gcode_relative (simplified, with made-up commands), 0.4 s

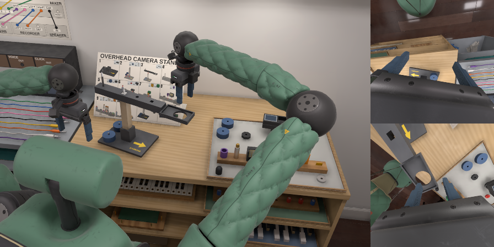R 711 45 279, 0 1 -100, 98 -21 0, 52. L 393 300 237, 0 0 -100, 0 100 0, 110. Base. Camera -277 -446 966, 72 36 -59, 45 -89 2

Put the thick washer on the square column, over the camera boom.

T1 G91 G1 X16.7 Y-89.7 Z-17.0 A0.3 B-0.1 C-6.6 S51.6
